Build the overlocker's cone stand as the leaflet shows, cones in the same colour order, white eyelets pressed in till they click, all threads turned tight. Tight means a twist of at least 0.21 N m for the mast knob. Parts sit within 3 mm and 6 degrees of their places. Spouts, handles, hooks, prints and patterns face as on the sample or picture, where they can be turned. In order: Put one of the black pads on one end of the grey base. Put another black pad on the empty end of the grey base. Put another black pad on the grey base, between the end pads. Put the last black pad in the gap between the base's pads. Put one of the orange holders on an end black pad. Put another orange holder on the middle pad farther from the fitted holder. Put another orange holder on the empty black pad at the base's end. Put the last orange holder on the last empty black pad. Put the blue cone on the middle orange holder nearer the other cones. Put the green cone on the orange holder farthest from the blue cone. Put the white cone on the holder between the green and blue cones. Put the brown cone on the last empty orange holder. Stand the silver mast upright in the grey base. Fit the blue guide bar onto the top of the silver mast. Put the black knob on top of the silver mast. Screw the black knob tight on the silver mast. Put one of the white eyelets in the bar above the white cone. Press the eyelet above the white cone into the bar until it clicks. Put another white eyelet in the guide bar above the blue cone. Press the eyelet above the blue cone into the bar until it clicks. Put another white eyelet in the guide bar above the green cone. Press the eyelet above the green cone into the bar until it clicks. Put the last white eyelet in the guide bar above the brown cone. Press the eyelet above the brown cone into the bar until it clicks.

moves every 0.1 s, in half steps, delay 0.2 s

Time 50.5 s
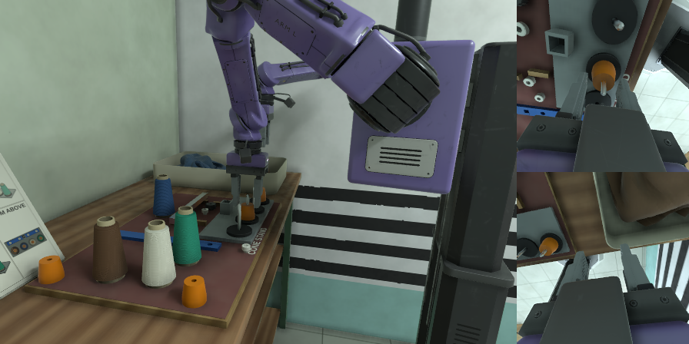C514 R506541517500600500522500598050e582473549 L494566442500600500598500478044e489455381

L473450375498476499500e531476360
L472454374498472499500e544482359
L472458374498470499500e551490360
L472460374498470499500e563500360
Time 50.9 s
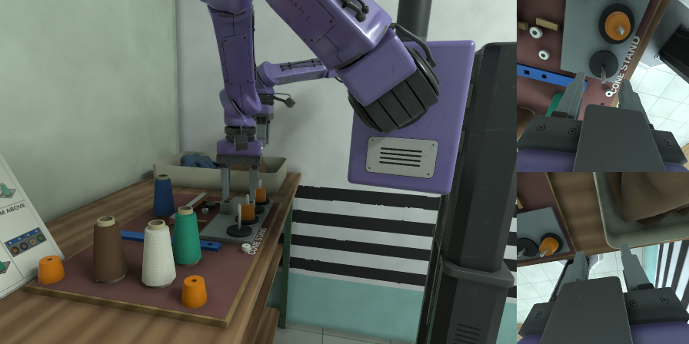C514 R506541517500600500522500598050e582473549 L490557423500600501599500490051e492449361

L472464370498470499500e570510363
L472466370497470500500e580520368
L476474382498472499500e566562363
L483484407498478499500e536634356
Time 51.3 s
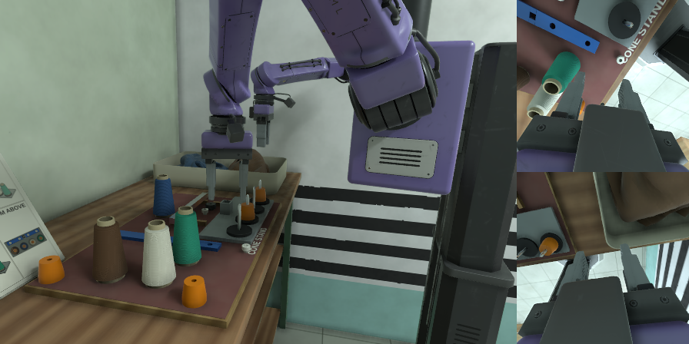C514 R506541517500600500522500598050e582473549 L485550402500600501600500507051e502448337

L487494429498484499500e511706363
L484498440497488500500e506746391
L480500442496488502500e518750430
L480508432496488502500e539746462
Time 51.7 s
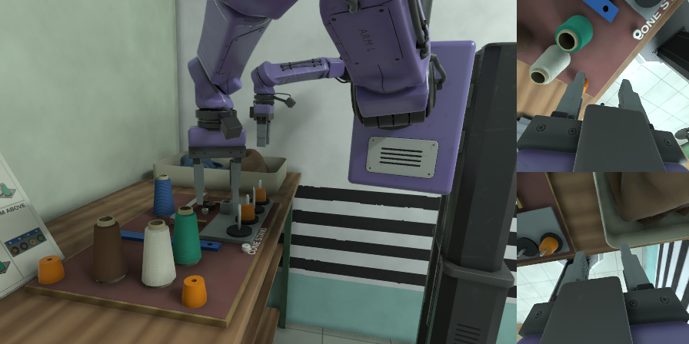C514 R506541517500600500522500598050e582473549 L482547387501600501598499519051e510466313

L479520416499486502500e569710483
L478544406497486500500e587654488
L480574407497488500500e593604493
L485590428e579576500
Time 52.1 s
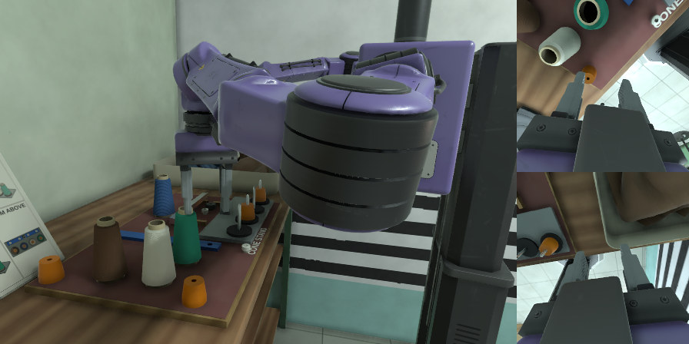C514 R506541517500600500522500598050e582473549 L478548376500600502597499525051e515508303

L491586454e557560506
L496564478e533542509
L499536492e515522506
Le505508503
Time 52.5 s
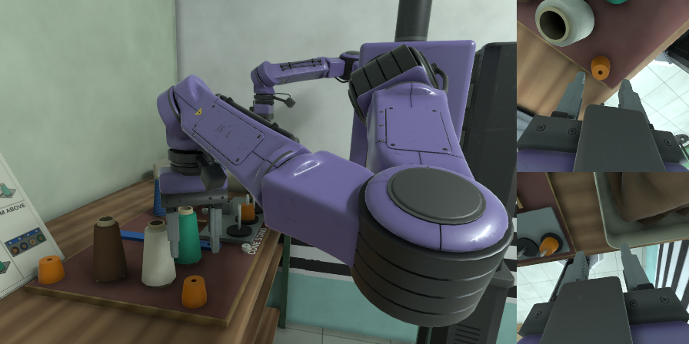C514 R506541517500600500522500598050e582473549 L476560366500600501596499529051e529524303

hold
hold
hold
L500514497
L501526496
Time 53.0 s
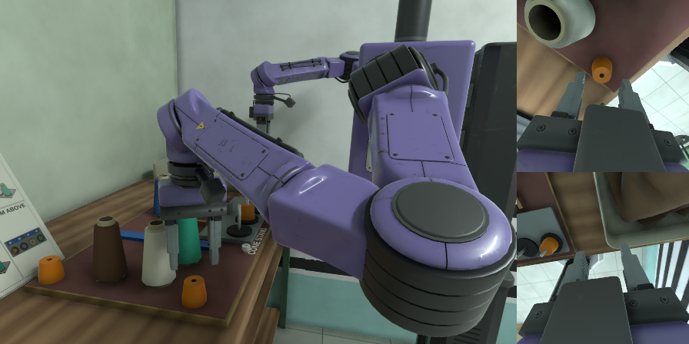C514 R506541517500600500522500598050e582473549 L476565365500600500596500529051e531527304

L501544496
L500552497e521538515
L500550500e520538517
L500540500
